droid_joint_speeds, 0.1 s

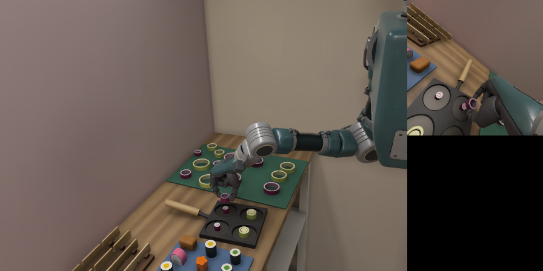R joints 2 28 -27 118 0 -77 42, 454 -137 65, 2 -1 -100, 99 -11 2, 13, tips 15 28 124, 15 68 125, 7 44 72, -10 40 64, -22 39 58. Torso joints 798. Base. Camera 149 622 660, 38 -82 -43, -92 -38 -9

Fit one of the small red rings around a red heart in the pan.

[0.00, -0.02, -0.02, 0.00, -0.03, -0.01, 0.01, 0.89, 0.000, 0.000, 0.000, 0.000, 0.000, 0.000, 0.000, 0.000, 0.000, 0.000, 0.000, 0.000, 0.000, 0.000, 0.000, 0.000, 0.000, 0.000, 0.00]
